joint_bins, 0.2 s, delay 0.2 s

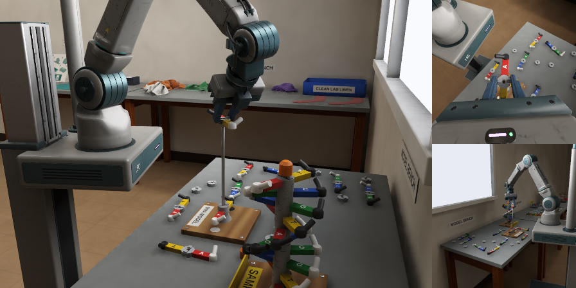R joints 20 26 -13 107 22 86 18, 406 -114 1063, -32 55 -77, 86 51 0, 28. Torso joints 564. Base. Camera 489 -999 1253, -11 95 -28, 99 11 -1

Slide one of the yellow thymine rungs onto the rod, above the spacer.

128 130 128 129 128 126 127 0 128 128 128 128
